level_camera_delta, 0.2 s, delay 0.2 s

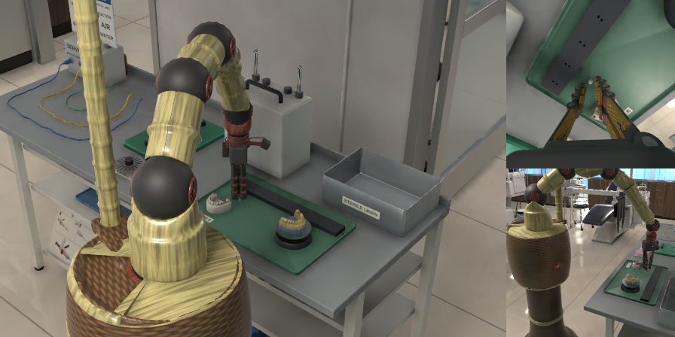R -43 1316 1917, 0 100 -1, 2 -1 -100, 19. Base. Camera 1355, 0 54 84, 100 0 0

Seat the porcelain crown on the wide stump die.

R500510500500501500500 B500500500
